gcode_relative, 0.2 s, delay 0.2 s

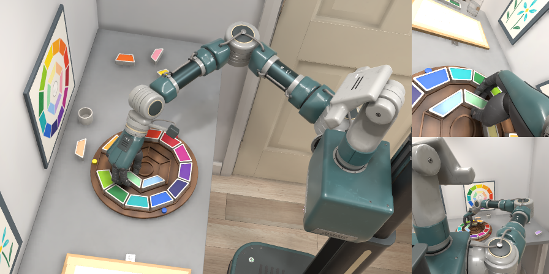R 566 22 35, -10 5 -99, 44 90 0, 22, tips 15 27 124, 24 64 126, 7 64 125, -10 43 56, -22 42 51. Base. Camera 359 693 1181, 2 -60 -80, -98 -19 11

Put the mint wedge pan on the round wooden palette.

G91 G1 X0.2 Y0.2 Z12.0 A0.0 B0.0 C0.0 S30.0
M100 (thumb) -0.1 -2.6 0.0
M100 (index) 0.1 5.3 -0.4
M100 (middle) 0.1 2.9 -0.1
M100 (ring) 0.0 -1.1 2.2
M100 (little) -0.2 -0.5 1.5
